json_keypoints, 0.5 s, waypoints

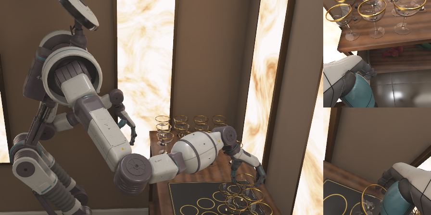R 746 -498 845, 3 1 -100, 91 -41 2, 75, tips 21 9 153, 30 105 155, 6 103 155. L 365 209 747, -42 -26 -87, -89 -8 46, 119, tips 21 14 152, 30 -130 154, 6 -130 154. Base. Camera -86 -1654 1732, 32 87 -38, 94 -33 4
{"right": {"points": [743.1, -498.9, 964.5, 703.3, -478.5, 843.6, 789.5, -517.3, 845.6], "thumb": [20.6, 8.7, 153.3], "index": [29.9, 104.7, 154.7], "middle": [5.7, 102.7, 154.6]}, "left": {"points": [415.8, 240.6, 851.1, 303.4, 203.5, 778.9, 426.5, 214.5, 715.4], "thumb": [21.4, 13.5, 151.9], "index": [29.9, -129.6, 153.6], "middle": [5.8, -130.1, 154.5]}, "base": [0.0, 0.0, 0.000]}

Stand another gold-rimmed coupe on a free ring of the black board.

{"right": {"points": [741.2, -500.1, 954.8, 708.3, -482.6, 833.9, 781.5, -515.6, 835.8], "thumb": [21.5, 19.2, 153.2], "index": [29.9, 96.6, 154.3], "middle": [6.5, 98.2, 154.2]}, "left": {"points": [416.0, 240.8, 851.0, 303.6, 203.8, 778.8, 426.7, 214.8, 715.2], "middle": [5.7, -130.1, 154.5]}, "base": [-0.3, -0.4, 0.000]}
